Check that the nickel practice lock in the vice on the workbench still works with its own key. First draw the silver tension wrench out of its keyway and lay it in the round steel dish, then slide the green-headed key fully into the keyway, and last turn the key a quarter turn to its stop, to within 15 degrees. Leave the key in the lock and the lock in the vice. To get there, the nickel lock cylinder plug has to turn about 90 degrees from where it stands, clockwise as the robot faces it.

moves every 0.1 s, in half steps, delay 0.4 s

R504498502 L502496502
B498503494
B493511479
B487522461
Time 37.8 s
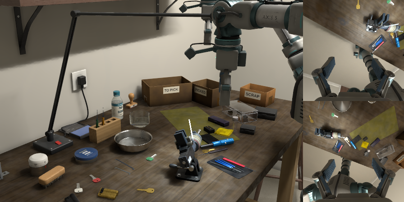C519 R550550556500600500517500598096e614516601 L545571459499600500518500598096e598521399

R506494490 B484529449
L505500484 B483531445
B484528451
L497500494 B489519466
B495508484
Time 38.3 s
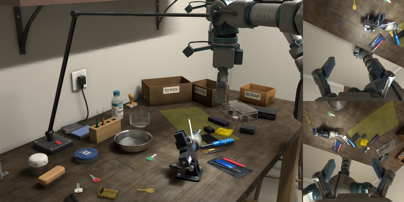C519 R559550559500600499527501596096e627516595 L545570464499600499528501596096e591521396

hold
hold
hold
hold
hold
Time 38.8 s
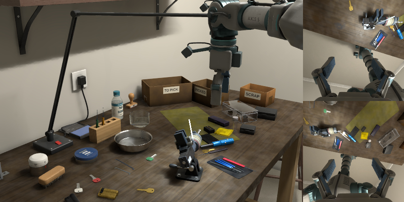C519 R567550555500600501537499593096e640516588 L543571462500600501538500593096e583521394

hold
hold
hold
hold
hold
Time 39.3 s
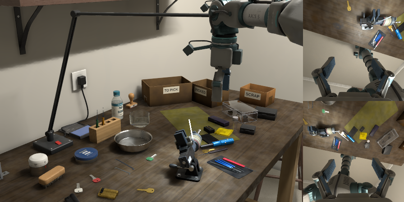C519 R568550557500600500537500593096e640516588 L544571464499600500538501593096e583521394

Le508490509
Le517480515
R504498501500500500460 L504496501500500500460e522476516
R504504497498502502460 L505500495503502504460e523484501
R501512494499502504460 L508504488508506509460e522498479
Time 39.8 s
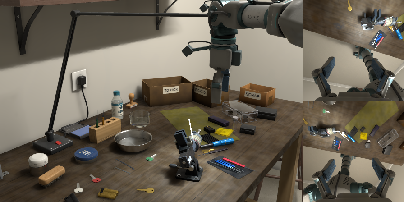C519 R568550557500600500537500593096e639516588 L543571464499600500538500593096e584520394

R500524488498504509460 L511506475516510517460e525524444
R496536478497508515463e506514521 L514510467523516524477e527550413
R493546467494510520500e502522530 L512512461531520530500
R488552460492512522500e501520526 L510512461538522537500
R485552454492512522500 L502508471541524539500
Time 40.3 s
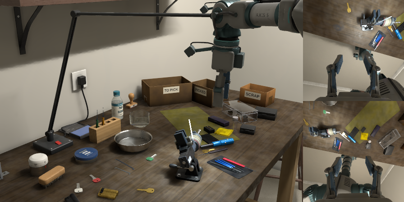C519 R567553556497600499539502592047e640516589 L544572461493600506541498591041e591519389

R484550450492512522500 L494502483541524539500
R484548452492512522500 L485496495540522537500
R485546454492512522500 L475494507540522535500
R484544452492512522500 L462494522539524531500
R484544450493512524500e480500490 L448494537539528529500
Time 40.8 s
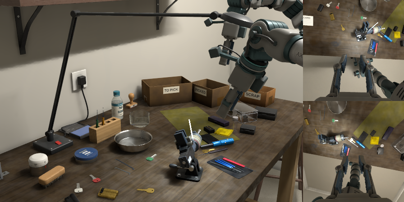C519 R564567544478597495547516587030e641519594 L545575452466584542562486577038e595554360

R483544448493514524500 L439498553534532526500
R481542449493514524500 L434502568525532521500
R482540451493512524500e472488461 L438508576518530517500e449524541
R484538450494510522500e464496464 L443514581511528514500e419556576
R480538453494512522500e463494457 L451522592502530510500
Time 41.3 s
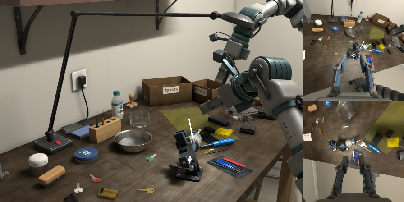C519 R558580530458590492552531580030e638518591 L533575460462551577584484552038e581598363

R478540451492512522500e455496450 L459528600496530509500
R479542449492512522500e443506452 L468534604492532510500
R480542451494512522500e439512449 L477540607486532509500
R475538456494510522500e442516446 L481546606482530510500
R474536462495508517500 L486552603478530511500
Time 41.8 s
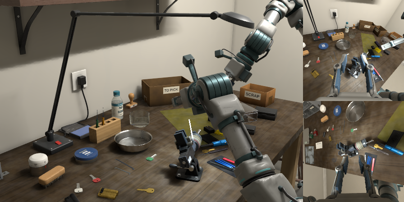C519 R553592516440580493553546571030e630516579 L518580482481543589597491524038e561607383

R478532470497506515500 L491558598474532511500
R484522481498504511500 L494564593472532512500
R489514488497502507500 L493572587466532515500
R494508493 L493578575462532516500
L487578558458532517500
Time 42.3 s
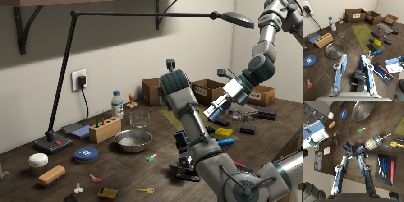C519 R546603505428569495551558564030e616520567 L512594511504557582600502494038e546609413

R502498500500500502500 L479578537457530517500
R502498500 L473570518455528517500
L467562497456524515500
L464548483460518514500
L467536478468512513500
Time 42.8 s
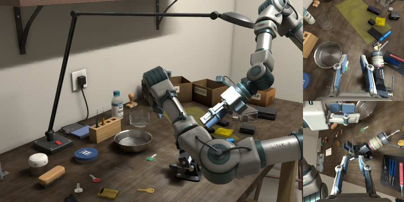C519 R544605503426567495550560563030e612522564 L508614529517582554592507461038e541601440

L476522480475508509500
L487512486485504505500
L494506491493502504500
hold
hold
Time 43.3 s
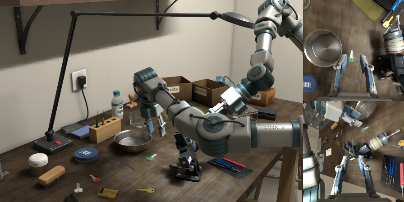C519 R544606502425566495549560563030e612522564 L500626527514597522583501445038e542593455

hold
hold
hold
R504496501 L504496499
R504494501 L506494499
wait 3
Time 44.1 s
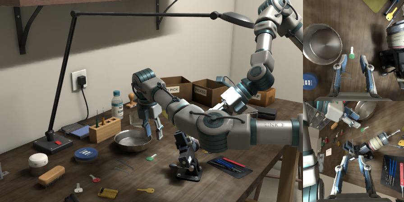C519 R544606502425566495549560563030e612522564 L499627526513597519583500444038e542592456

R501502496502502502500 L502504500
R500508490503506505500 L502514500
R496520482508510511500 L500530498498502500500
R493528477511514514500e464516426 L495542497
R489532474511516514500e462524416 L493548497500504500500
R487532474513516516500e457540429 L495544497
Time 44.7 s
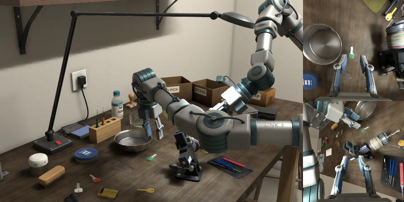C519 R544606502425566497550560563030e611522562 L499628526513597519583500444038e542593455

R490528480511512512500e458546455 L498534498
R492518489506508509500e469538476 L498522500
R495508497503504505500e478528494 L502510502500502502500
Re485522507 L504504501
R502498502
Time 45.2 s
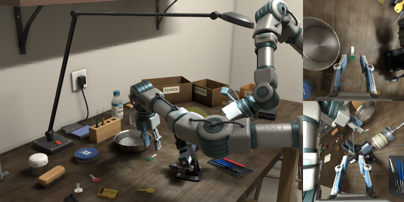C519 R541615495418556513551560562030e601530544 L497640525514597518581499442038e543598456

hold
hold
hold
R500500502500500500484e491514508 L504500499
R496504503e486522513 L504504501
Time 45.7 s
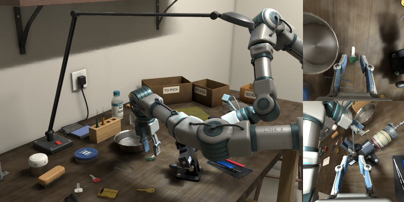C519 R540617494417553516551560562030e598534543 L496643525513597518581500441038e543599456

R491508504e483528516 L505510503
R489508504e482530514 L505514503
R489508504 L505516503
R491504506500500502500 L504514501
R493502506 L504510501
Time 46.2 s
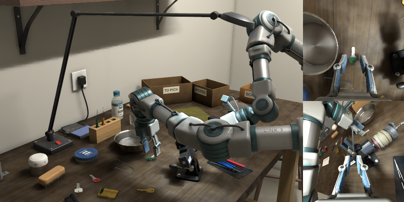C519 R538618495417553516551560562014e596537545 L497644526513597518581500441038e543599456

R495502503 L504508501
R496500503 L504506501
L504510501
hold
L502512502
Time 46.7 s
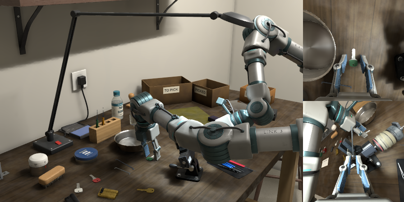C519 R535620495417553517550560562014e594540547 L497648526513598518581500441038e544601457

hold
hold
hold
R498498502500500500486 L504512501500500500490
L504510501500500500490
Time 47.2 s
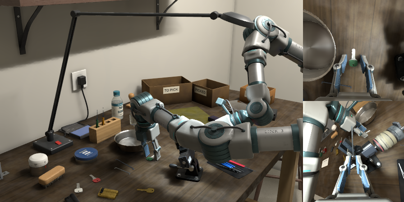C519 R535620495417553517550560562014e594540547 L497648526513598518581500441038e544601458

L504510501500500498490
L500510502502500500489
hold
L502512502500500500500
hold
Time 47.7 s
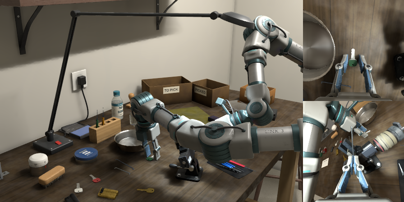C519 R535620496416552517550560562001e594540547 L497648526513598518581500441029e544601458

R502498502 L502510502500500500494
L502508502
L502506502
hold
hold
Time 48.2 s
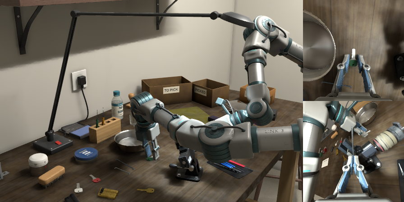C519 R535620496416552517550560562001e594540547 L497648526513598518581500441024e544601458

hold
R504498501
hold
R506496501 L502504502
R510494500 L502500502
R516492497 L502492502
R520488496 L502482502
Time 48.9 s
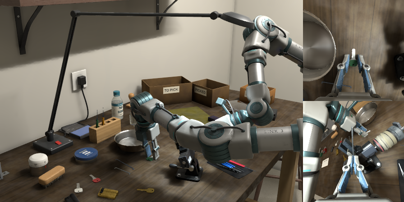C519 R535620495416552517550560562001e594540547 L497648526513598518581500441023e544601457

R519486494 L504472499
R519488494 L506470499
R516492497 L504476499
R510494498 L504486499
L504494501
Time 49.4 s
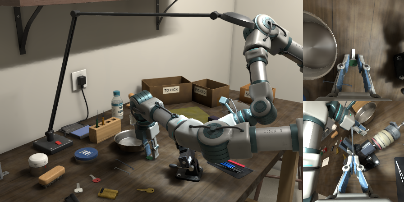C519 R538618495417553516550560562001e595538546 L497645526513597518581500441023e543600457

hold
hold
L500486500
L495474497500496500500
L493458493500488500500
L489446488500480500500
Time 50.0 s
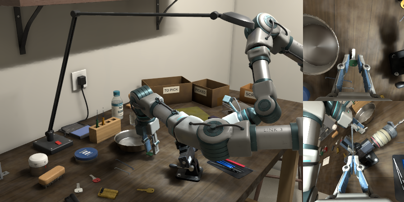C519 R540617494417553517550560562001e596538546 L497642526513597518581500441023e543599457

L488438480498468500500e493468485
L489440476498458500500
L492448473500450500500
R503496504 L498460472500446498500
R504490509 L500466469500444498500
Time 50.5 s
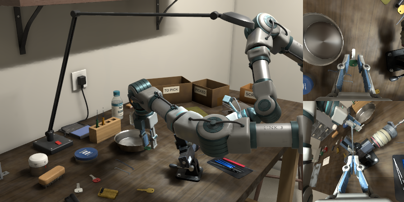C519 R540617494417553517550560562001e596538546 L494633524511597520587500451023e542593454

R506484519498502498500 L499468467500444500500
R502472538493504497500 L501468467500444500500
R493462557489506496500 L503470467500446498500
R478462572480512494500 L505474464500446498500
R459466582474516491500 L505476464498446498500e498494470
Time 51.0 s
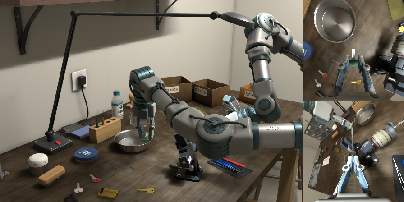C519 R540617495417553516550560562001e597536548 L492622516500597522600500498023e540592443

R439478582469518490500 L505476462498444500500e498492470
R426490576465520491500 L505476462500444500500
R414502569463522489500e495546554 L506478460500444498500
R410512559463522489500e485552538 L506480460500446498500e501486473
R405520556463522489500e477562525 L508480458500444500500e501472465
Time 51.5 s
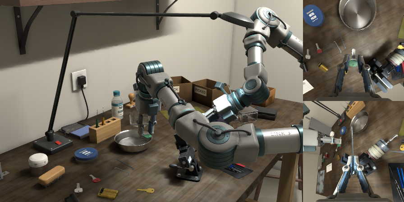C519 R533608512422561515560566546001e603535570 L492615506489597520588500547023e539592433

R404528552462522491500e470570514 L510478457500444500500e501464465
R407536545463520491500 L510480459500446498500e502468471
R410544541464520493500 L510482459500444498500e501466477
R419550535468518494500 L512484459500444498500e505460473
R432552528474516495500 L514482458500444498500e505468476
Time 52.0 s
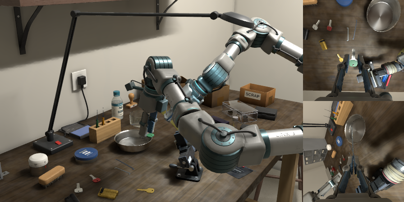C519 R508611529433574507574567509001e598549580 L494610495480597512552500585023e540587423

R451548518481510496500 L516482458500444500500e506472478
R466546511487506498500 L518486460498446500500e508462478
R479538506 L519486461498446498500e508458480
R490526502 L519484465500448498500e509460486
R498516500 L518488470500454500500e507476486
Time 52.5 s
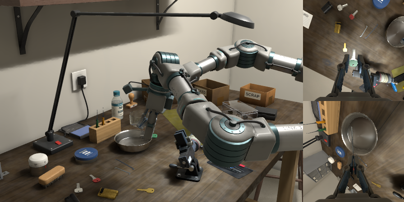C519 R485625539440580496579558477001e590570575 L496606484477597501502500600023e542578415

R500504500 L516490478500466500500e505484493
L513494485500478498500e504484497
L507496493500488500500e502490500
L504496499500494500500e500496502
L504496501
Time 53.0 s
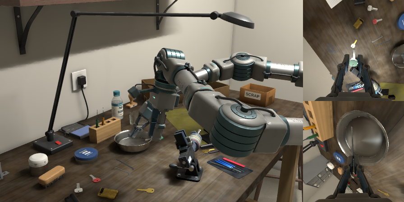C519 R480633541440580494578556474001e588576572 L500603474479597491458500591023e545569409

hold
hold
hold
hold
hold
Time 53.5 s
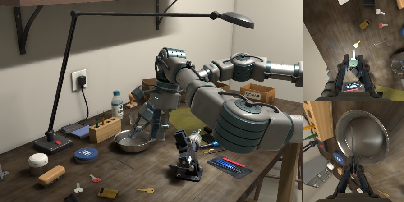C519 R480634540440580494578556474001e588576571 L501603473481597489450500587023e545567408

R506496501 L503496504
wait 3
L504498499
R504498499
Re497504486 Le499494504
R504498501e497500486 L502498502e498486502
Re497498484 Le500484502
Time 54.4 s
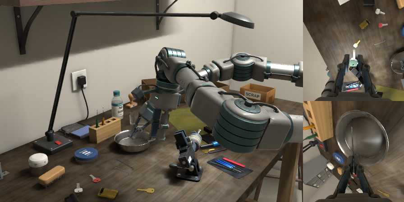C519 R480634540440580494578556474001e588576572 L501603473481597489450500587023e545567408

Re497502484 Le500488502
Re498498482 Le500484502
Re498496478 Le500480502
Re499492476 Le500476502
Re499494476 Le500476502
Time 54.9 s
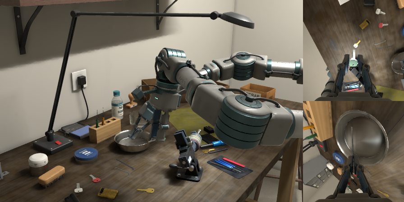C519 R480634540440580494578556474001e588574570 L501603473481597489450500587023e546564408

R506498499e499496476 Le500476502
Re499496476 Le500478502
Re499496474 L502496502e501478504
R506494501e499496474 Le499478504
Re500496471 L504494501e499478504
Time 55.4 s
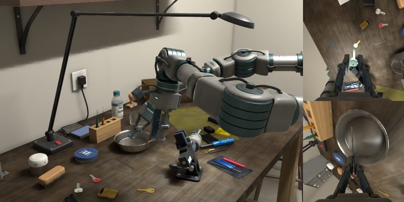C519 R480634540441580494579556474001e588571566 L501603473481597489450500587023e546557407

R506494501e500498471 Le499482504
Re500500471 Le499484504
Re499502476 Le499488504
Re500502480 L502494502e499490504
R506494499 Le498494502
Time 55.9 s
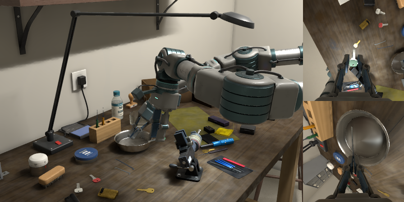C519 R480634540441580494579556474001e588568561 L501603473481597489450500587023e547551407

hold
hold
hold
hold
R511500502
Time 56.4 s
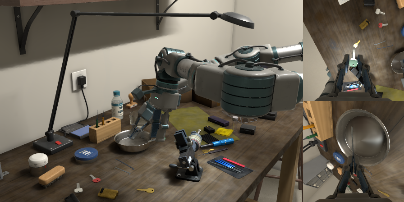C519 R480634540441580494579556473001e589567558 L501603473480597489450500587023e547548407

R513510502
R515520501
R516524501
R515522501
R510516500
R508506500
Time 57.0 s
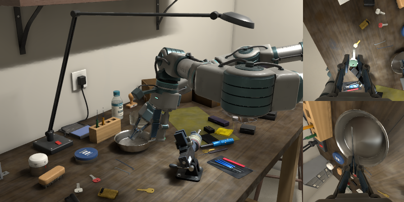C519 R480636540441580494578556474001e589568559 L501603473481597489450500587023e547548407

R508502500
hold
hold
hold
hold
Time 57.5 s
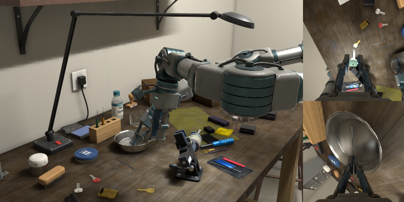C519 R482642540441580494578556474001e589571558 L501603473481597489450500587023e547548407

hold
R510492500
R512492500
hold
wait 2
R506494501500500502510
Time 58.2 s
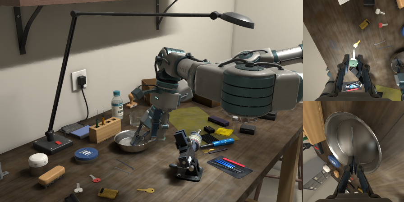C519 R482642540441580494578556473001e590571559 L501603473481597489450500587023e547548407

R506496501500500502508
hold
hold
hold
hold
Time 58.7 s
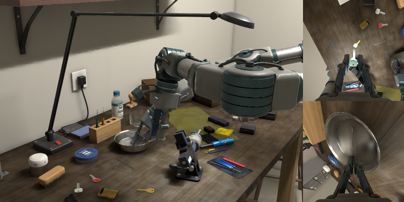C519 R482642540440580494578557474013e590571559 L501603473481597489450500587023e547548407

R508492500
R508490500
R508484500
R510472498
R514456497496500499500
R521442494489504496500
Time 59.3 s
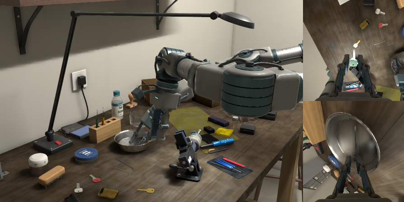C519 R482642540440580494578557474014e590570560 L501603473481597489450500587023e547548407

R526432489481508496500
R533424481472510493500
R538426476461512490500 L506496501
R541436471454512485500 L508496498
R540446467450512484500 L514496497
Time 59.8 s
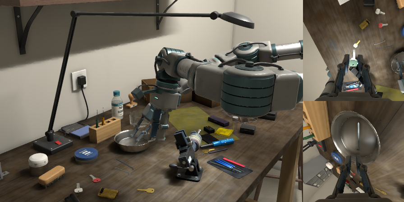C519 R484632539441580491578554469014e590561569 L501603473481597489450500587023e547548407

R543450463448512484500 L525494493
R547454460447514482500 L536494489
R547458460449514482500 L544494487
R547462458451514481500 L550494486
R548468456451514479500 L552494483
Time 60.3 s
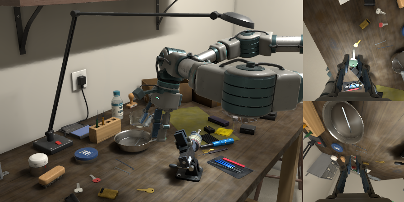C519 R494615532448579467578528444014e596555582 L503603472480597489450500587023e547548405

R550470455449516480500 L552494483
R548472456451518479500 L552494485
R548476456453520479500 L546494487
R548478454453520481500 L538496488
R548482454453522481500e520518520 L527496492e505494493
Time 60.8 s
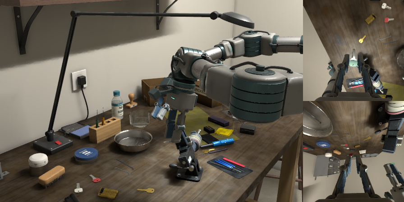C519 R506605521454566440571486430014e602559592 L515602469480597489450499587023e550549398

R546482454453522481500e515512515 L518496496
R544482456454524483500
R544486454456526483500
R542488455456526483500
R541488453456526484500
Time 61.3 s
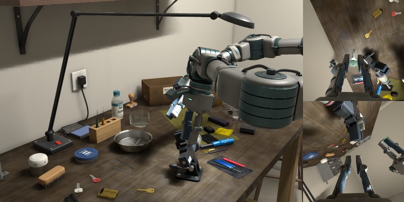C519 R518600509452546425550445434014e608562598 L525602466480597489450500587023e552548394

R540492455456528484500 L504496499
R538496456458528484500
R536500454458528486500
R535502452459530488500
R531506453461530490500
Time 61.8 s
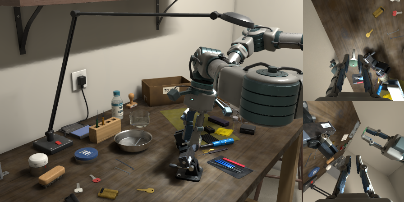C519 R528597496439523424524414455014e604550596 L525602466481597489450500587023e552548394

R527510452464528493500e476570452
R519514451471524496500e479572445
R511518455481520498500e483566444
R503518463489516498500e486550450
R498516472494510499500e490536459
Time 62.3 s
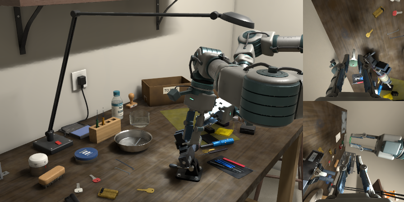C519 R537599484422506437503401487014e599563586 L525602465481597489450500587023e552548394

R498512482498506502500e494524471
R500506490e496512482
Re498504490
hold
hold
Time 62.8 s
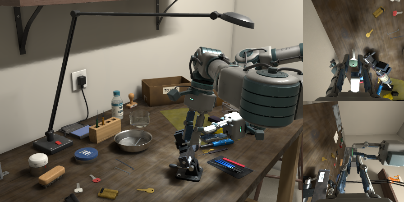C519 R538604473414500449500400500014e595575574 L525602465481597489450500587023e552548394

R502498502
hold
hold
hold
hold
hold
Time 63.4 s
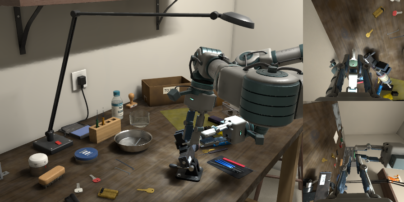C519 R538605472413500450500400500014e595575574 L525602465481597489450500587023e552548394

R498498502
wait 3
R500496500
R498494498
R493492495
R489492494
R488494492
R491494494498498498500
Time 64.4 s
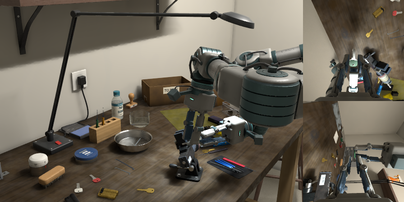C519 R537605472413500450500400500014e595575573 L525602465481597489450500587023e552548394

R493496495
R495496497500500500500
R498496498
R500496500
hold
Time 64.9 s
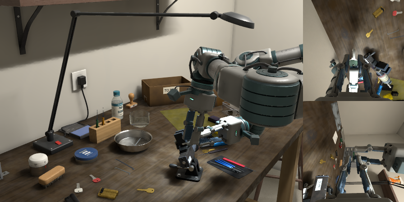C519 R533604470414500449500400501014e594575571 L525602465481597489450500587023e552548394

hold
hold
R502498502500500500486
hold
hold
hold
